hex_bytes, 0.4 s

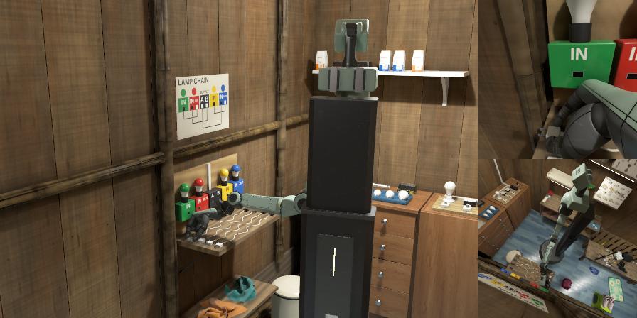R -215 823 2010, -43 78 -45, -78 -7 62, 8, tips 20 37 149, 21 76 150, 8 53 85, -13 49 76. Base. Camera 843, 0 22 97, 100 0 0

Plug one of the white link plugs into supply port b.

87674B5C17887F289BFFF8008008008008008008018007C080080D7D0800800800
